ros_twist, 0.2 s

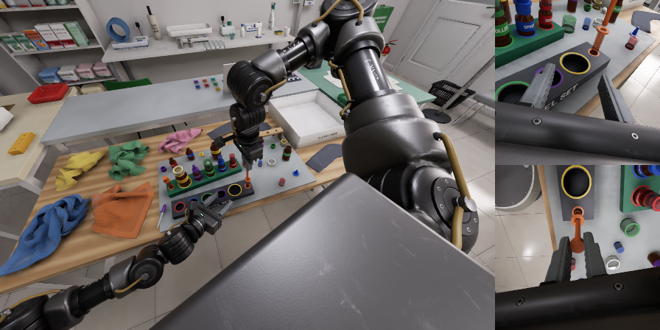R 414 -263 178, 0 0 -100, 99 -11 0, 17. L 398 -136 76, 37 -87 -31, -92 -39 0, 57. Base. Head -36 51. Camera 112 -45 637, 51 -37 -78, -59 -81 0

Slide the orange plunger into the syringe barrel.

right_twist: {linear: {x: 0.000, y: -0.001, z: -0.016}, angular: {x: 0.00, y: 0.00, z: 0.00}}
right_gripper: {position: 0.011}
left_twist: {linear: {x: 0.000, y: 0.000, z: 0.000}, angular: {x: 0.00, y: 0.00, z: 0.00}}
left_gripper: {position: 0.057}
cmd_vel: {linear: {x: 0.000, y: 0.000}, angular: {z: 0.00}}
head: {pan: 0.00, tilt: 0.00}
